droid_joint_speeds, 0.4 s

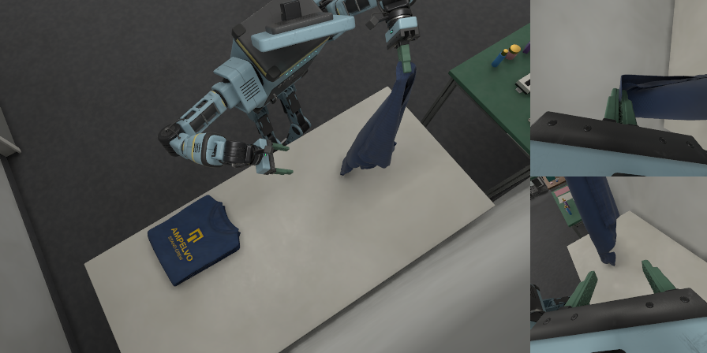R joints -38 92 86 113 127 -66 -27, 430 -339 444, 46 67 -58, 83 -56 0, 80. L joints 158 12 -84 58 -80 64 -65, 553 -9 769, 77 -51 -39, -32 22 -92, 3. Torso joints 464. Base. Camera 804 -687 1623, -30 20 -93, 66 75 -5

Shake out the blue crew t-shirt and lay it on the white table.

[0.00, 0.00, 0.00, 0.00, 0.00, 0.00, 0.00, 0.28, 0.05, -0.14, -0.07, -0.08, -0.30, 0.14, 0.37, 1.00, 0.000, 0.000, 0.000, 0.000]
